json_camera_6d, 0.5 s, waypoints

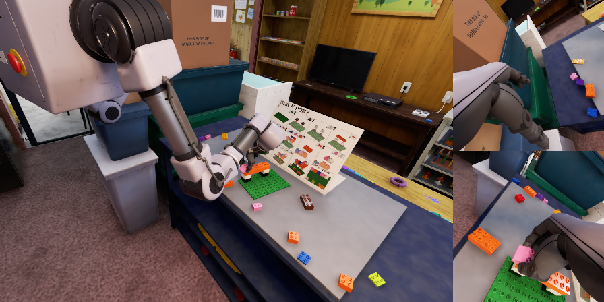R 77 68 931, -10 85 51, -48 -49 73, 25, tips 15 25 124, 22 66 125, 5 65 124, -12 43 56, -28 41 51. L -346 -343 1047, -5 84 54, -56 42 -72, 96, tips 15 12 123, 26 -105 124, 5 -106 125, -16 -106 122, -40 -102 103. Base. Camera 642, 5 -84 -53
{"right": {"position": [0.077, 0.068, 0.931], "rotation": [-0.872, 0.177, -0.456, -0.480, -0.492, 0.726], "gripper": 0.025, "thumb": [0.015, 0.025, 0.124], "index": [0.022, 0.066, 0.125], "middle": [0.005, 0.065, 0.124], "ring": [-0.012, 0.043, 0.056], "little": [-0.028, 0.041, 0.051]}, "left": {"position": [-0.346, -0.343, 1.047], "rotation": [0.829, 0.336, -0.446, -0.556, 0.420, -0.717], "gripper": 0.096, "thumb": [0.015, 0.012, 0.123], "index": [0.026, -0.105, 0.124], "middle": [0.005, -0.106, 0.125], "ring": [-0.016, -0.106, 0.122], "little": [-0.040, -0.102, 0.103]}, "base": [0.000, 0.000, 0.000]}

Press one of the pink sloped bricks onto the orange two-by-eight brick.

{"right": {"position": [0.078, 0.067, 0.931], "rotation": [-0.873, 0.172, -0.457, -0.479, -0.489, 0.729], "gripper": 0.027, "thumb": [0.015, 0.024, 0.124], "index": [0.022, 0.067, 0.125], "middle": [0.005, 0.067, 0.125], "ring": [-0.012, 0.043, 0.056], "little": [-0.028, 0.041, 0.051]}, "left": {"position": [-0.347, -0.343, 1.048], "rotation": [0.829, 0.337, -0.446, -0.556, 0.420, -0.717], "gripper": 0.096, "thumb": [0.015, 0.012, 0.123], "index": [0.026, -0.105, 0.124], "middle": [0.005, -0.106, 0.125], "ring": [-0.016, -0.106, 0.122], "little": [-0.040, -0.102, 0.103]}, "base": [0.000, 0.000, 0.000]}
